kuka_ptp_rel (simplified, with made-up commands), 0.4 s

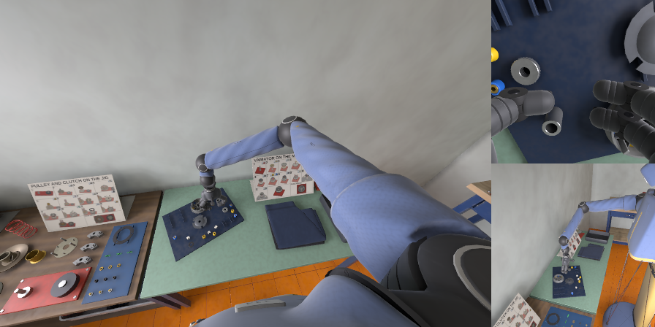R joints 77 17 -111 87 -65 -11 75, 722 -2 836, 0 0 -100, 9 100 0, 36, tips 0 -30 159, 15 28 160, -15 28 160. Torso joints 914. Base. Camera 138 -28 1734, 69 -21 -69, -29 -96 0

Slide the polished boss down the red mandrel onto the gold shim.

PTP_REL {A1 0.21, A2 0.37, A3 0.27, A4 -2.78, A5 0.17, A6 0.99, A7 0.60}
GRIP(35.6)
